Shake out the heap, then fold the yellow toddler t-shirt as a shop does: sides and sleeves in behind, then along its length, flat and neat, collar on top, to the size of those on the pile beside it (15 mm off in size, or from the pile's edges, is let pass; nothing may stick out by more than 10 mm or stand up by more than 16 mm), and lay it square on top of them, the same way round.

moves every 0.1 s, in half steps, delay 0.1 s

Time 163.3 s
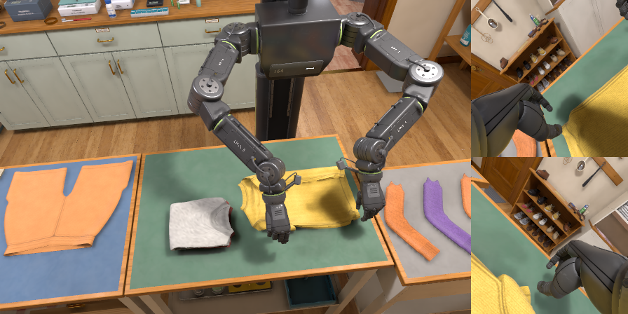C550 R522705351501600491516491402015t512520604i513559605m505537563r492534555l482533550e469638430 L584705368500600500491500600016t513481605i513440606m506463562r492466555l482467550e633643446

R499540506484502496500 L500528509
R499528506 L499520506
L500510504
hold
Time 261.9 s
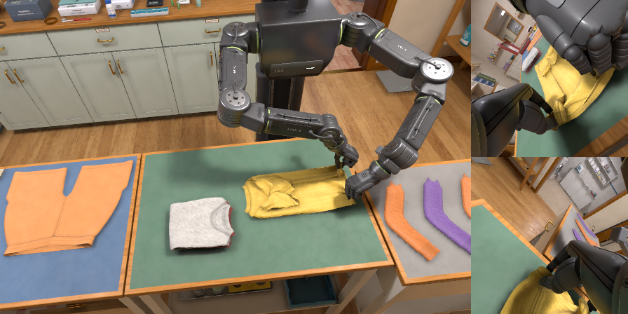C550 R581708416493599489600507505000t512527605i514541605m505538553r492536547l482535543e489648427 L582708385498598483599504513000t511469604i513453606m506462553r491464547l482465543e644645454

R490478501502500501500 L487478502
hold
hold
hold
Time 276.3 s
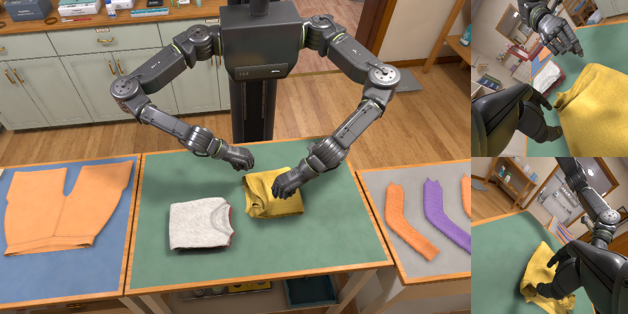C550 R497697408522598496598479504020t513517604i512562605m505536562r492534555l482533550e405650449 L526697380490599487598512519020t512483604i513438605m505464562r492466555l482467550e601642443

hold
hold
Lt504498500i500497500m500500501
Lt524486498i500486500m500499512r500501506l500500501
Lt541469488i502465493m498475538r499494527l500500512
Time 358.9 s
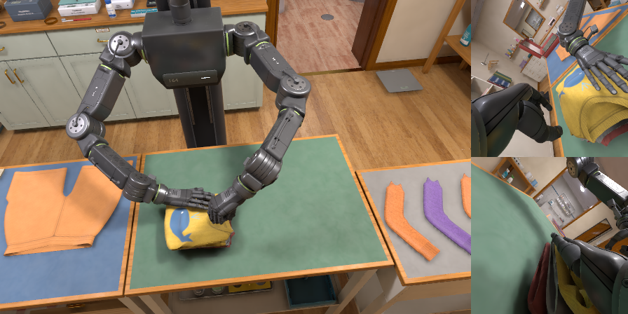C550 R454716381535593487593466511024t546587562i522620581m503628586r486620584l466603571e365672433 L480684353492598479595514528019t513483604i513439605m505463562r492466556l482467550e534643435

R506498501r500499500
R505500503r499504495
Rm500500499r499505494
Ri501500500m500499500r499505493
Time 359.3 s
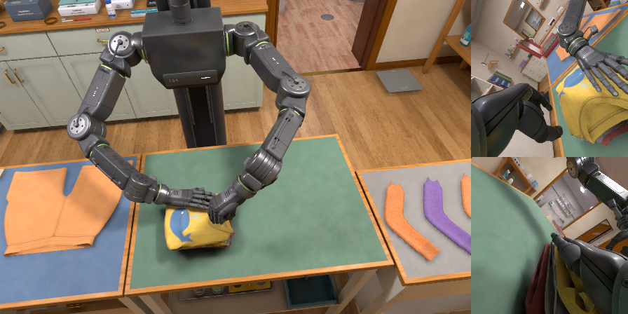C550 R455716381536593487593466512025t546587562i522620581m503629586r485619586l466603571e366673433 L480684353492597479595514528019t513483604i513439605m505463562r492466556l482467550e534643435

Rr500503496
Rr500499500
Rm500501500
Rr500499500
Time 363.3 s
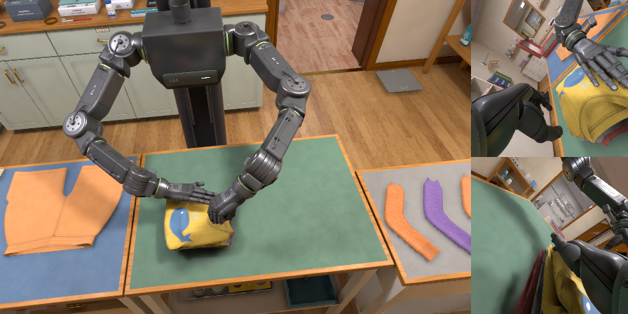C550 R455710382535593488593466511015t546587562i519602598m503627588r486620585l466603571e364670432 L480684353492598479595514528019t513483604i513439605m505463562r492466556l482467550e534643435

R499510502
R501512503
R501512503e505500498
R501498503i501497502e503500499
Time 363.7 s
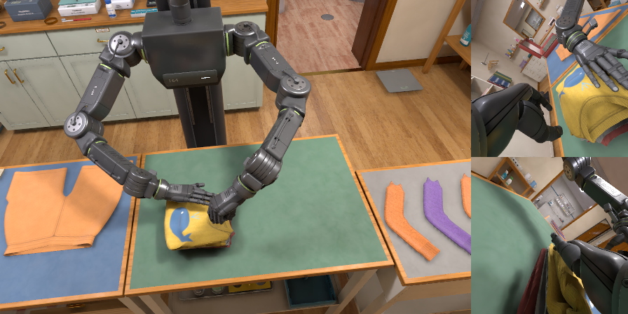C550 R455712382536593488593465511016t546587562i518604597m503627588r486620584l466603571e365671433 L480683353492597479595514528019t513483604i513439605m505463562r492466556l482467550e534643435

hold
hold
hold
hold
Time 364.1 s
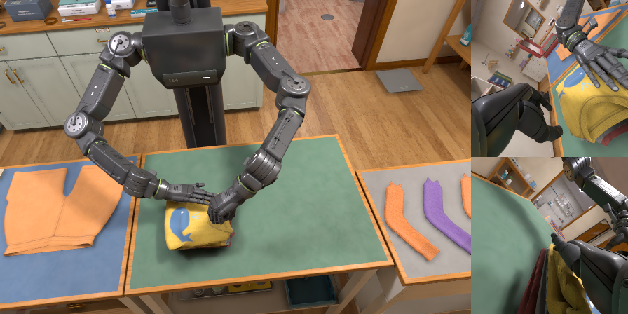C550 R455712382536593488593465511015t546587562i518604597m503627588r486620584l466603571e364671433 L480684353492598479595514528019t513483604i513439605m505463562r492466556l482467550e534644435

hold
R499502502497498501500
R501504503
R501504503
hold
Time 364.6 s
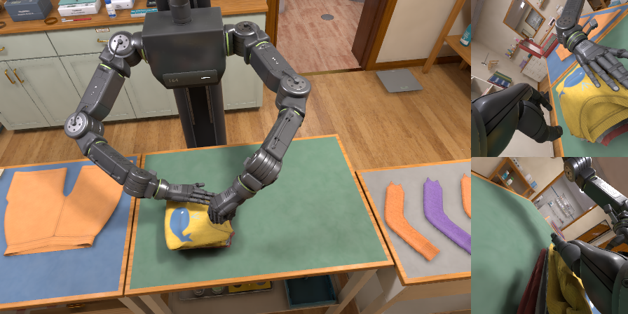C550 R455712382536592487593465512015t546587562i518603597m503627588r486620584l466603571e364671433 L480683353492597479595514528019t513483604i513439605m505463562r492466556l482467550e534643435

hold
R503502502
R506502501
R508504502
R508504502500500504500
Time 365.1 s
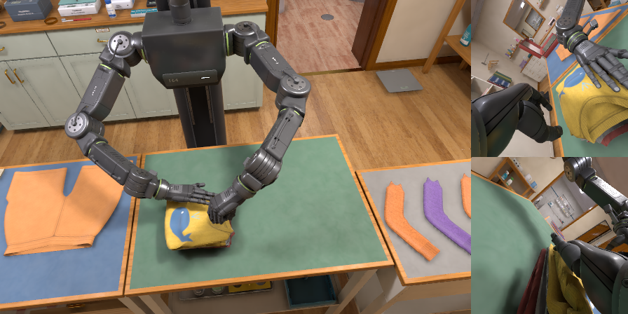C550 R456712382536592487593465512015t546587562i518603597m503627588r486620584l466603571e365671433 L480683353492597479595514528019t513483604i513439605m505463562r492466556l482467550e534643435

R510504503
R510502503
R511504501
R511504501
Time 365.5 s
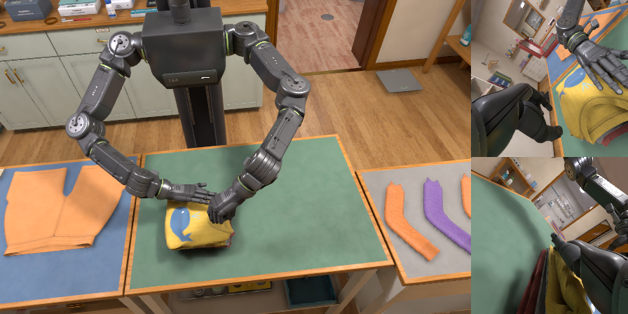C550 R457712383536593487593466512016t546587562i518604597m503627588r486621584l466603571e366671432 L480683353492597479595514528019t513483604i513439605m505463562r492466556l482467550e534643435

R511504501
R510504503
R510504503
R508504502
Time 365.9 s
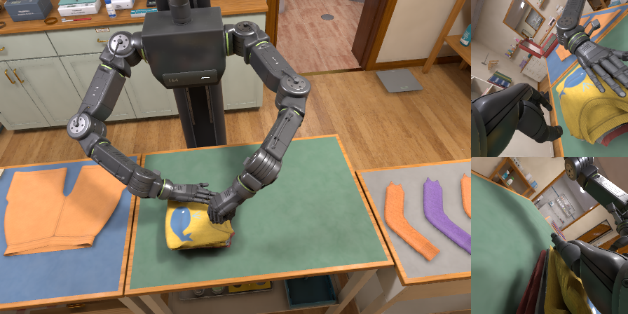C550 R459712383536593487593466512016t546587562i519604597m503628588r486621583l466603571e367671432 L480683353492597479595514528019t513483604i513439605m505463562r492466556l482467550e534643435

R506502501
hold
R502502501
hold
hold
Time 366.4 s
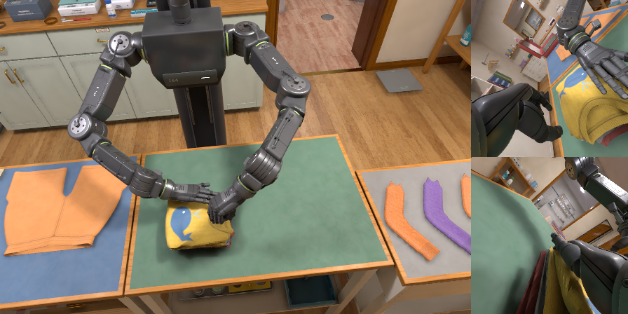C550 R460712383536593488593466512016t546587562i519604597m503628587r486621583l466603571e368672432 L480683353492597479595514528019t513483604i513439605m505463562r492466556l482467550e534643435

R502482501501502503500
R500460500
R497450501504504505500
R490450501506504506500
R480458503510504508500
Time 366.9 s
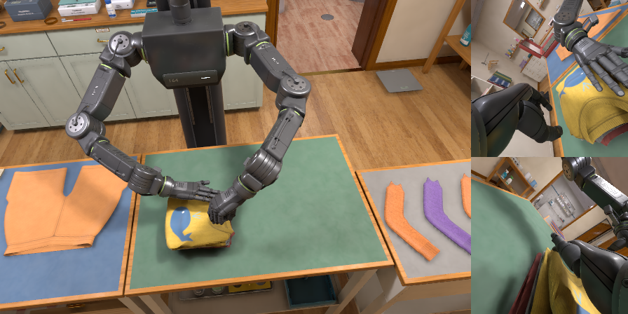C550 R459707382534593488594467510015t546587562i519601598m503628587r486621583l466603571e367669431 L481684353492598479595514528019t513483604i513439605m505463562r492466556l482467550e534643435

R467462502511504509500
R453468502513502510500e479468497
R462478502510502508500
hold
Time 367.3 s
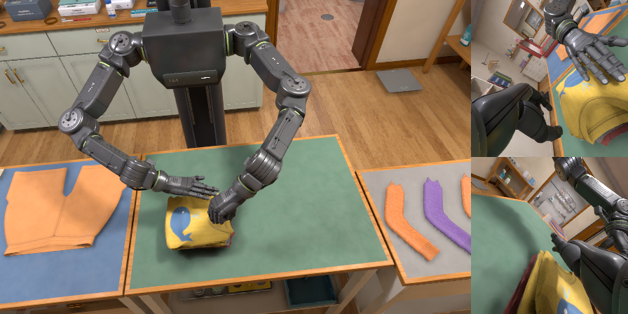C550 R454701383529595493596471506015t546587562i519601599m503628587r486621583l466603571e363664430 L481683353492597479595514528019t513483604i513439605m505463562r492466556l482467550e534643435

hold
hold
Ri502514489m500500499r499501498
Ri503519484
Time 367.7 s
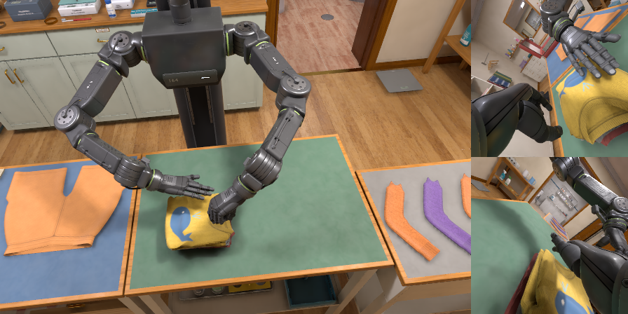C550 R452700383527596495596473505015t546587562i519602598m503628587r486621583l466603571e362662430 L481684353492598479595514528019t513483604i513439605m505463562r492466556l482467550e534643435

Ri503515487m501500500
Rm500499500
Ri501503497r500502497
Ri500502497
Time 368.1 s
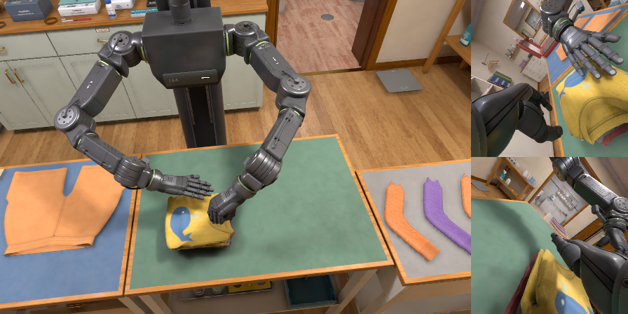C550 R452700383527596495596473505022t546587562i522619584m504625591r485620585l466603571e362662430 L480683353492597479595514528019t513483604i513439605m505463562r492466556l482467550e534643435

Ri500502497m500505494
hold
hold
R486508481503506490500
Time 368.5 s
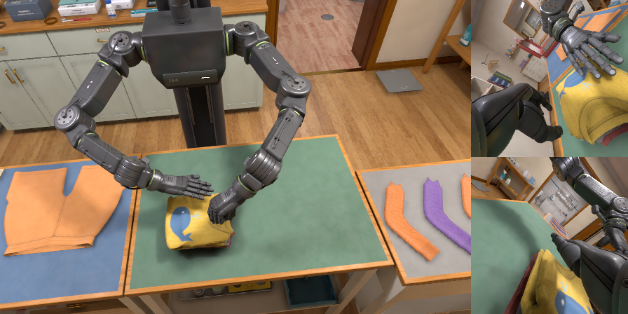C550 R452700383527596495596473505022t546587562i522619584m504626589r485620585l466603571e362662430 L480684353492598479595514528019t513483604i513439605m505463562r492466556l482467550e534643435

R470518460505512482500m500499500
R461530446509516475500m500503497
R465538448507518474500
R475550454505520475500
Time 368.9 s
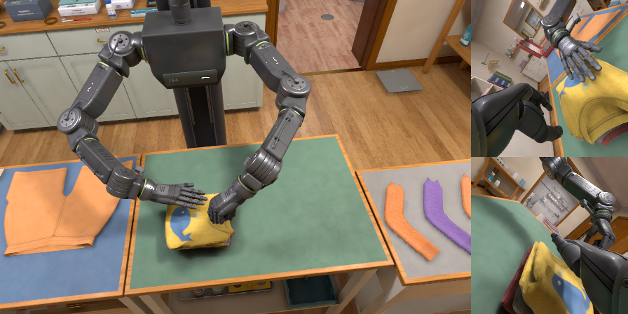C550 R447703376537593497593463498023t546587562i522619584m504626589r485620585l466603571e362666432 L480684353492597479595514528019t513483604i513439605m505463562r492466556l482467550e534643435

R484558463501522478500m500500499
R489546478499516486500m500500499
R496524491m500500499
Rm500503496
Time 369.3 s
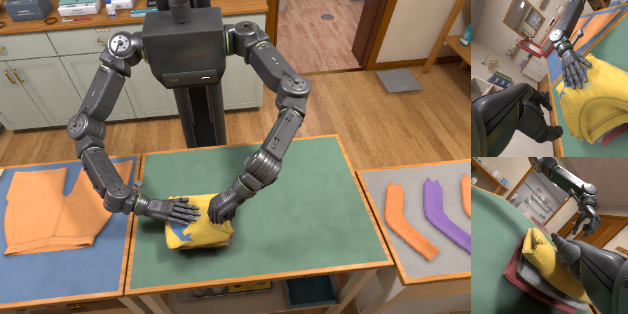C550 R445711369548588494587452487022t546587562i522619584m504626590r485620585l466603571e365674435 L480684353492597479595514528019t513483604i513439605m505463562r492466556l482467550e534643435

Rm500503496
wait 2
R501502503
R501508503498500499500
R501512503
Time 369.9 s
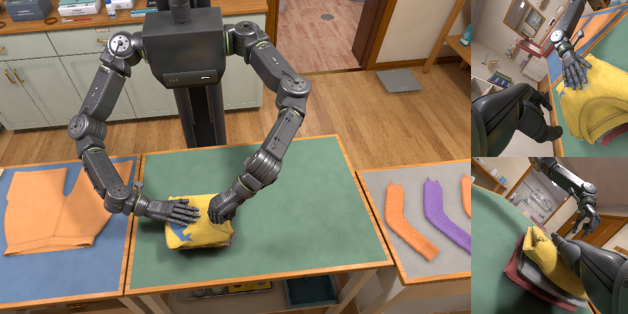C550 R445712369548588493587452487023t546587562i522619584m504626589r485620585l466603571e365675435 L480684353492598479595514528019t513483604i513439605m505463562r492466556l482467550e534643435

R499512502
R499512502
R501512503
R501512503
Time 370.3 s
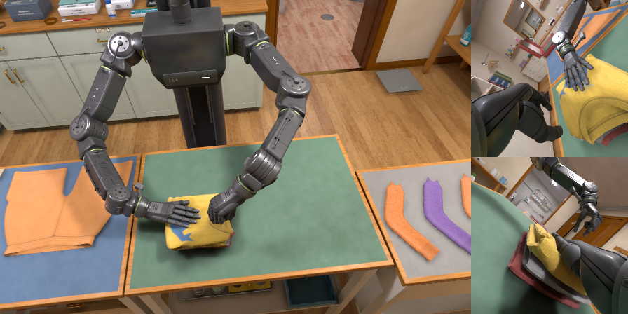C550 R445714369548587493586451487023t546587562i522619584m504626589r485620585l466603571e366676436 L480684353492598479595514528019t513483604i513439605m505463562r492466556l482467550e534643435

R501512503
R501512503
R501514503
R499514502
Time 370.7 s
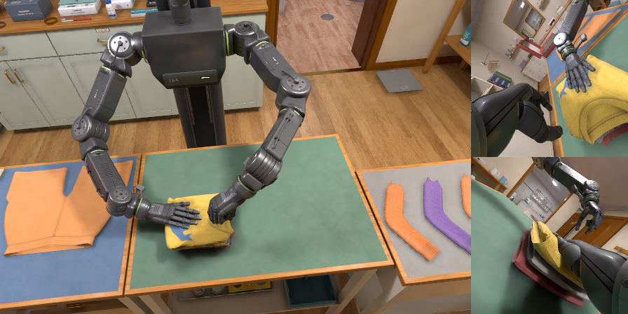C550 R445717369548587493586451487023t546587562i522619584m504626589r485620585l466603571e367677436 L480683353492597479595514528019t513483604i513439605m505463562r492466556l482467550e534643435

R499514502t501500500
R501514503m500499500r500503496
R501512503m500503496r500503496
Rt500499501m500500499r500503496
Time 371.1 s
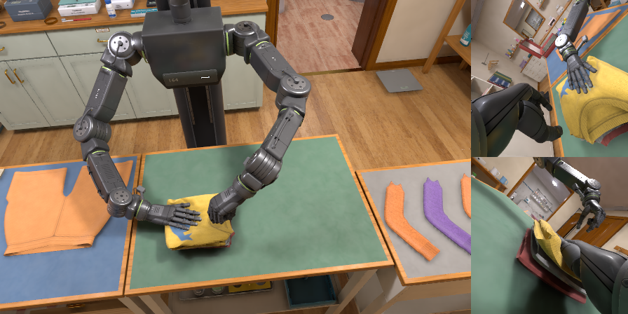C550 R445718369549587493586451487023t547588562i522619583m503626589r485621583l466603571e368678436 L480683353492597479595514528019t513483604i513439605m505463562r492466556l482467550e534643435

R500498500m501501498r500502496
Ri500503496m501501497r500502496
Rm501504493r500502495
Ri500502497m500502496r500502495
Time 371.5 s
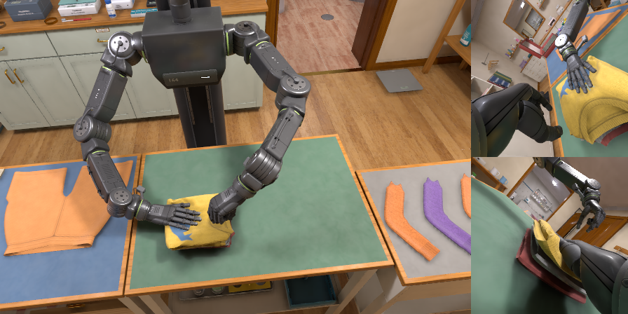C550 R445718369548587493586451487023t546587562i522619583m504626589r485622582l466604571e368678436 L480684353492598479595514528019t513483604i513439605m505463562r492466556l482467550e534643435

Rm500504492r499503494
R501502503t500500501m500501498r499502496
R501492503i500501498r500499500l500499501
R501474503i501502497r500497504
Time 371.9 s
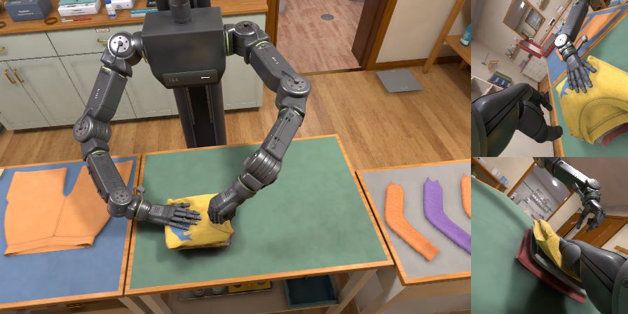C550 R445718369548587493586451487025t547587562i522619583m504629584r485625578l466604571e367678436 L480683353492597479595514528019t513483604i513439605m505463562r492466556l482467550e534643435

R500458500499502502500r500498504
R499454497501508503500r500498503
R493458492502512505500
R488462480502516508500t500500499
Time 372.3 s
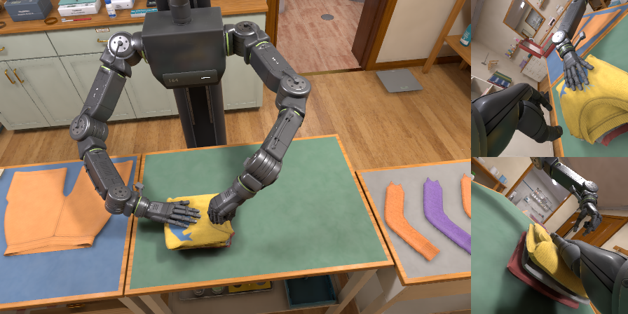C550 R445713369547588492587452486024t547587563i523619583m504629585r485622581l466603572e365676436 L480684353492598479595514528019t513483604i513439605m505463562r492466556l482467550e534643435

R480468466501520510500
R473474453503522511500
R472482455502518508500
R482488471502510505500
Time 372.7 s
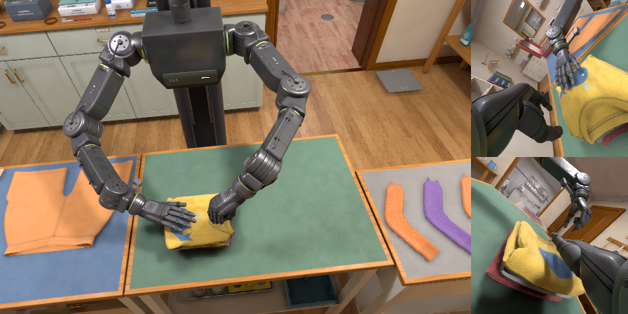C550 R441707363541590488587457475024t547587562i523619583m504629585r485621582l466603572e363671434 L480683353492597479595514528019t513483604i513439605m505463562r492466556l482467550e534643435

R492494489
R500498500499502502500
hold
hold
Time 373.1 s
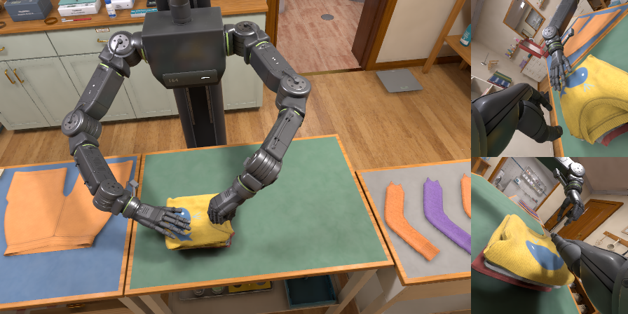C550 R439706359538591487587460471025t547587562i523619583m504629585r485621582l466603572e363669432 L480684353492598479595514528019t513483604i513439605m505463562r492466556l482467550e534643435

hold
R503508495
R508518486499500497500
R510524478
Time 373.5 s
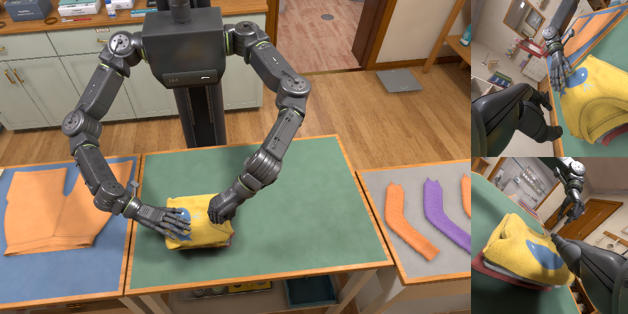C550 R439707358538591487587460471025t547587562i523619583m504629585r485621582l466603572e364669432 L480683353492597479595514528019t513483604i513439605m505463562r492466556l482467550e534643435

R510524478497500496500
R508516486i500501498
hold
Ri500502497
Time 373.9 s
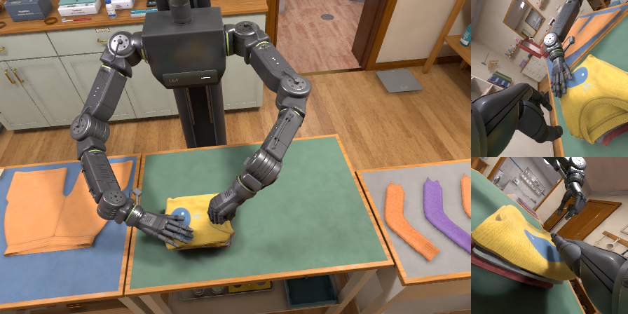C550 R441711355540591487586458471024t547587562i523619584m504629585r485621582l466603572e370671431 L480684353492598479595514528019t513483604i513439605m505463562r492466556l482467550e534643435

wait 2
R499500502
R499504502
R501508503
R501512503
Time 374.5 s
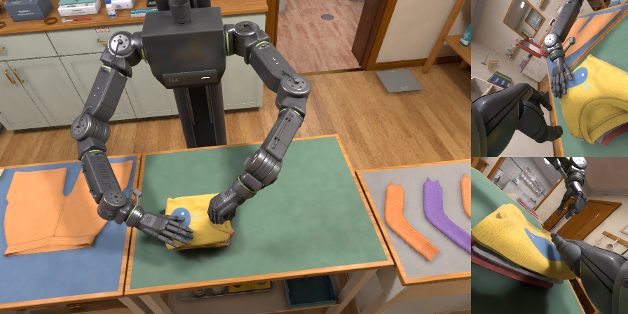C550 R441711355540591486586458471024t547587562i522619583m504629585r485621582l466603572e370672431 L480684353492598479595514528019t513483604i513439605m505463562r492466556l482467550e534643435

R501512503
R501512503
R499512502
R499514502
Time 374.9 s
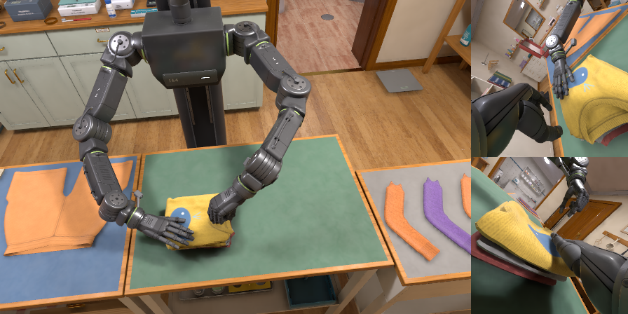C550 R441714355540591486586458471025t547587562i522619583m504629585r485621582l466603572e371673431 L480684353492598479595514528019t513483604i513439605m505463562r492466556l482467550e534643435

R499514502
R501512503e509498496
R501512503
R499512502
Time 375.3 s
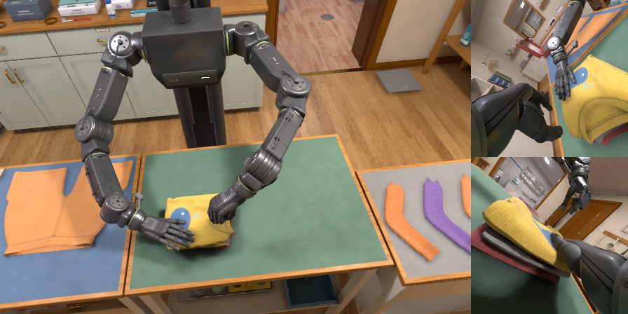C550 R441716355540590486586457471025t547587562i522620583m504629585r485621582l466603572e372674431 L480683353492597479595514528019t513483604i513439605m505463562r492466556l482467550e534643435

R500512504i500502497m499500501
R500510504i500502497
Ri500502497
Ri501501497m500499501
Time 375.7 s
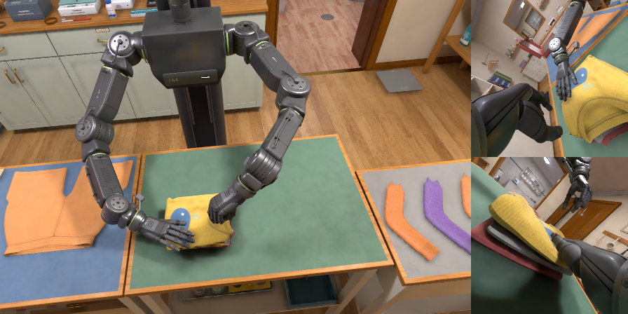C550 R441718355541590486586457471026t547587562i522622580m504630584r485622582l466603572e373674431 L480683353492597479595514528019t513483604i513439605m505463562r492466556l482467550e534643435

Rt500500501i501501497r501500500
Ri501500498
Ri501500497m500500499
Ri501501496
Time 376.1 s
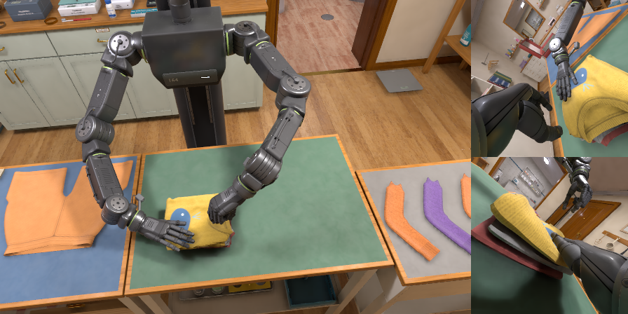C550 R441718355541590486585457471026t547587562i522622579m504630585r485622581l466603572e373674431 L480683353492597479595514528019t513483604i513439605m505463562r492466556l482467550e534643435

R501492503i501500498
R501472503i501499499m500500499
R499456502501498503500i500498503m500500498
R495454502503496504500i500498504m500500498
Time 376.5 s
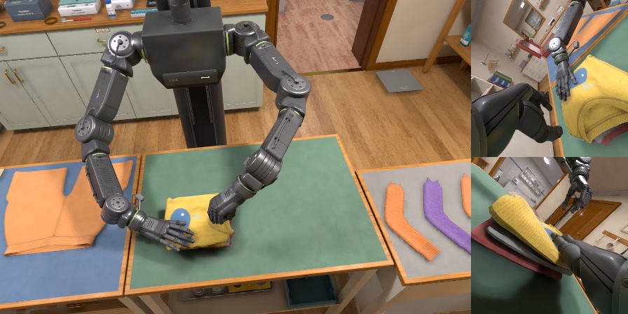C550 R441717355541590486586457471026t547587563i523623576m503629586r486622581l466603572e372674431 L480684353492598479595514528019t513483604i513439605m505463562r492466556l482467550e534643435

R482464499503494504500i499498504m500501498
R467474498502492505500i499497505m500501499
R450482495502492505500i499499502m500502498
R432486494502492505500m500502497
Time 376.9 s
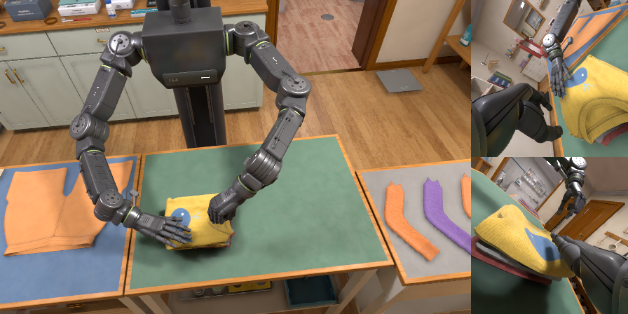C550 R438710354539591488587459474024t547587563i523620581m504627588r486622581l466603572e370670430 L480683353492597479595514528019t513483604i513439605m505463562r492466556l482467550e534643435

R435490494503492504500m500502497
R456494496
Rm500501498
R496498503
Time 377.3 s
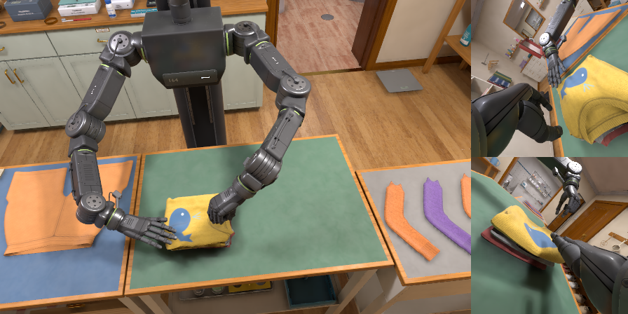C550 R428709353537592491589462477024t547587563i522620582m504628587r486622581l466603572e368668430 L480683353492597479595514528019t513483604i513439605m505463562r492466556l482467550e534643435

hold
hold
R501500503
R501504503
R501510503
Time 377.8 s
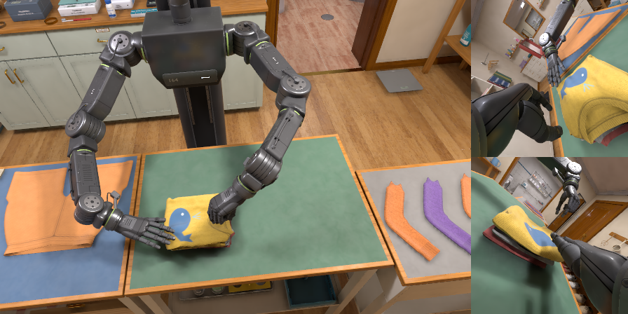C550 R427709353537592491590462477024t547587563i522620582m504627589r486622581l466603572e368668430 L480683353492598479595514528019t513483604i513439605m505463562r492466556l482467550e534643435

R500512504
R500512504
R500512504
R501512503
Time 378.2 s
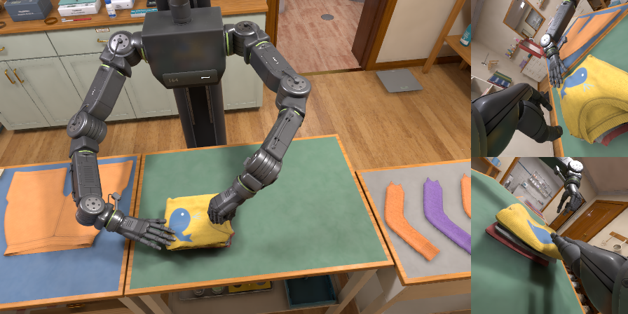C550 R427711353537592491590462477024t547587563i522620582m504627589r486622581l466603572e369668430 L480684353492598479595514528019t513483604i513439605m505463562r492466556l482467550e534643435

R501512503498502499500
R501512503
R499512502
R499512502
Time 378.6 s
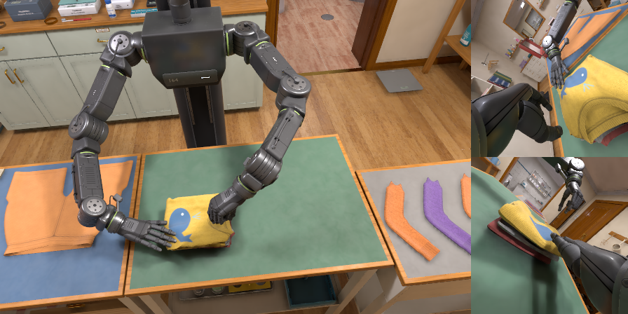C550 R427714353538592490589461477024t547587563i522620582m504627589r486622581l466603572e369670430 L480684353492598479595514528019t513483604i513439605m505463562r492466556l482467550e534643435

R500514504
R502514505
R500512504
R501512503i501500500m500503496
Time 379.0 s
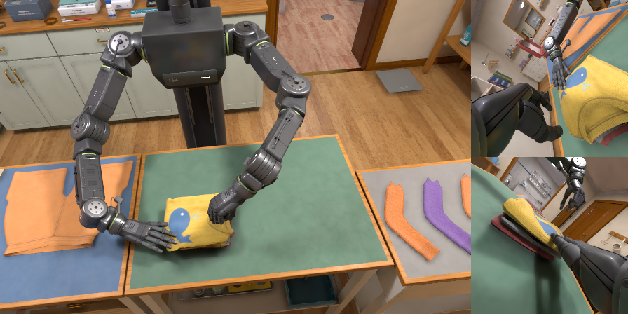C550 R427716353538592490589461477024t547587563i522620581m503627588r486622581l466603572e371671430 L480683353492597479595514528019t513483604i513439605m505463562r492466556l482467550e534643435

R501514503m500503496
R501514503499500502500
Rm501502496
Ri501498503m501501497
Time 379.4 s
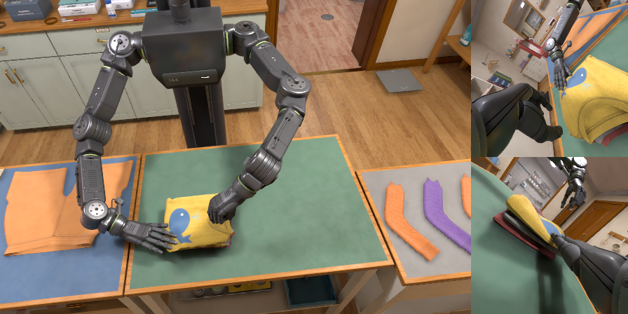C550 R427718353538592490589460477027t547587563i522622579m503630584r486622581l466603572e372672430 L480683353492597479595514528019t513483604i513439605m505463562r492466556l482467550e534643435

Ri501497504m501501497r499499501
Rm501500498
Ri501496505m500500497
R501496503i500495505m500501496
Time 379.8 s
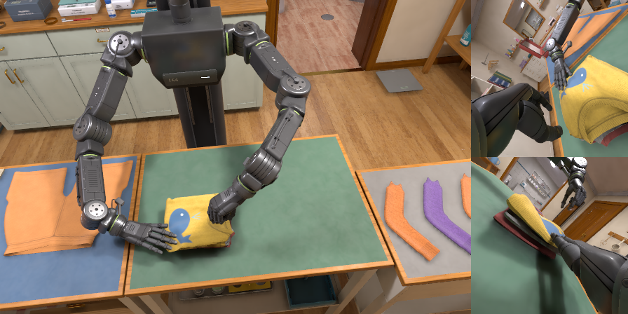C550 R427718353539592489589460477027t547587563i523623579m504631583r485622581l466603572e372672430 L480683353492597479595514528019t513483604i513439605m505463562r492466556l482467550e534643435

R501472503i500495506e487482495
R500450504501498503500m500499499r500499502e478474495
R500448509501494503500i501496505m500498503r500500501
R499462518500488500500i500499501m500498505
